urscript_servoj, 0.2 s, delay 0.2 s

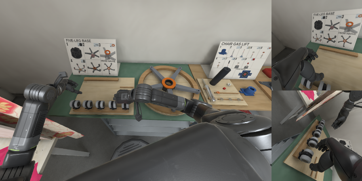R joints 27 34 -51 130 27 -75 -10, 363 -61 124, 36 -15 -92, 37 93 0, 59, tips 15 10 125, 21 84 125, 4 84 125, -12 85 122, -28 87 109. L joints 27 32 -22 109 28 -76 60, 526 193 168, 16 -43 -89, -94 -34 -1, 60, tips 15 -9 124, 21 -85 126, 4 -84 125, -12 -85 122, -28 -87 109. Torso joints 348. Base. Head -20 54. Camera 65 -25 650, 55 -20 -81, -34 -94 0
servoj([0.4651, 0.5904, -0.8864, 2.2735, 0.4728, -1.3092, -0.1682]) # right
rq_move(97) # right
set_thumb([0.015, 0.010, 0.125]) # right
set_index([0.021, 0.084, 0.125]) # right
set_middle([0.004, 0.084, 0.125]) # right
set_ring([-0.012, 0.085, 0.122]) # right
set_little([-0.028, 0.087, 0.109]) # right
servoj([0.4735, 0.5574, -0.3912, 1.9106, 0.4834, -1.3258, 1.0486]) # left
rq_move(95) # left
set_thumb([0.015, -0.009, 0.124]) # left
set_index([0.021, -0.085, 0.126]) # left
set_middle([0.004, -0.084, 0.125]) # left
set_ring([-0.012, -0.085, 0.122]) # left
set_little([-0.028, -0.087, 0.109]) # left
set_torso([0.348])
set_base([0.000, 0.000, 0.0000])
set_head([-0.3499, 0.9383])

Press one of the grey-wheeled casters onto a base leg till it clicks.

servoj([0.3760, 0.6086, -0.9248, 2.1737, 0.3995, -1.1401, -0.2040]) # right
rq_move(95) # right
set_thumb([0.015, 0.009, 0.125]) # right
set_index([0.021, 0.083, 0.125]) # right
set_ring([-0.013, 0.085, 0.122]) # right
set_thumb([0.016, -0.010, 0.124]) # left
set_middle([0.004, -0.084, 0.126]) # left
set_base([0.000, 0.000, 0.0004])
